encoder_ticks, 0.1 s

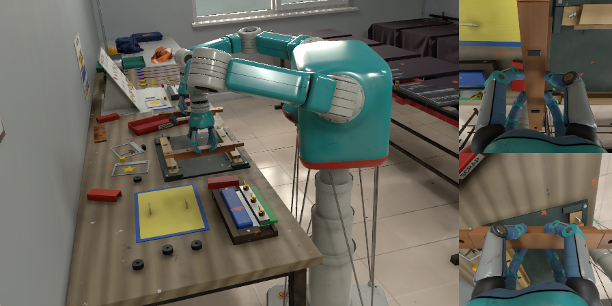R joints 80 64 -77 84 96 -84 -103, 528 -342 112, 0 0 -100, -76 65 0, 39, tips 0 -26 123, 26 0 122, 0 27 122, -27 0 123. L joints 107 34 -97 98 -74 69 53, 423 49 120, 0 1 -100, 89 -45 0, 39, tips 0 25 123, 28 0 123, 0 -28 123, -26 0 122. Torso joints 421. Base. Camera 206 1310 672, 10 -91 -41, -99 -8 -6
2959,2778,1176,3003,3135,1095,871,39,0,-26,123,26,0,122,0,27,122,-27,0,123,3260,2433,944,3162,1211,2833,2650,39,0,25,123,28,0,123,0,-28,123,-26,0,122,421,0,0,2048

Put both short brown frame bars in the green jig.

2947,2735,1165,2998,3115,1118,785,25,0,-10,116,5,0,113,0,5,113,-6,0,113,3247,2317,951,3043,1211,2835,2648,24,0,8,116,4,0,112,2,-6,114,-6,0,113,421,0,0,2048
